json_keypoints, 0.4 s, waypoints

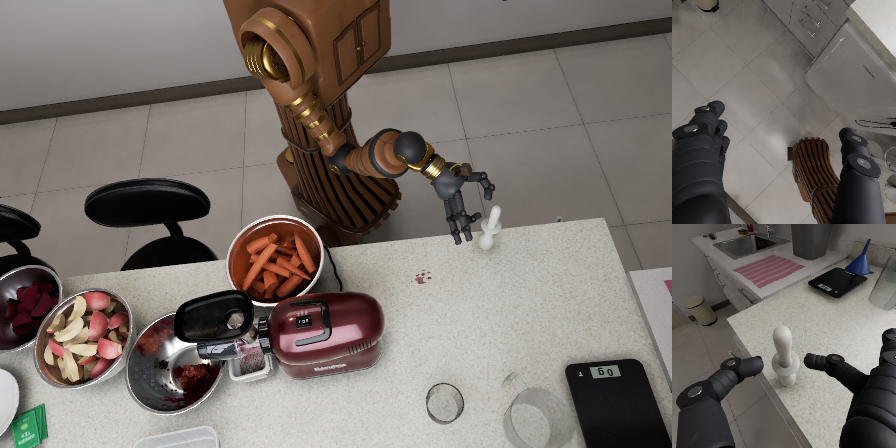R 697 -188 170, 86 14 -49, 16 -99 0, 41, tips 0 -31 129, 23 102 129, 0 28 131, -23 102 129. L 418 373 324, 43 -6 -90, -4 -100 5, 126, tips 0 76 145, 23 -74 147, 0 -74 147, -23 -74 147. Camera 915 -784 1200, -40 29 -87, 74 66 -12
{"right": {"points": [593.7, -205.0, 228.8, 692.3, -157.8, 170.5, 702.1, -218.5, 170.4], "thumb": [0.0, -30.8, 128.9], "index": [23.0, 102.3, 128.9], "middle": [0.0, 28.3, 130.5], "ring": [-23.0, 102.0, 129.4]}, "left": {"points": [366.0, 380.4, 432.1, 414.4, 299.8, 327.7, 420.9, 445.6, 320.4], "thumb": [0.0, 75.7, 144.9], "index": [23.0, -74.1, 146.5], "middle": [0.0, -74.1, 146.5], "ring": [-23.0, -74.1, 146.5]}}

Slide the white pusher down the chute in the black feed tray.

{"right": {"points": [628.7, -199.2, 206.5, 726.9, -152.9, 146.7, 736.3, -213.9, 146.7], "thumb": [0.0, -30.7, 128.9], "index": [23.0, 102.4, 128.9], "middle": [0.0, 28.4, 131.3], "ring": [-23.0, 102.3, 129.2]}, "left": {"points": [366.4, 380.3, 432.0, 414.7, 299.7, 327.6, 421.3, 445.4, 320.3]}}
